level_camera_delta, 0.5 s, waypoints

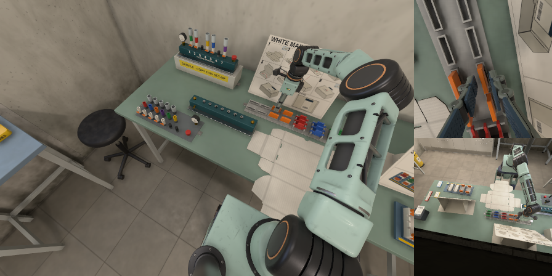R 376 649 584, 0 100 -1, 48 1 87, 24. Base. Camera 701, 0 86 51, 100 0 0

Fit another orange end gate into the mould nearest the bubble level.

R500502500500500500476 B500500500
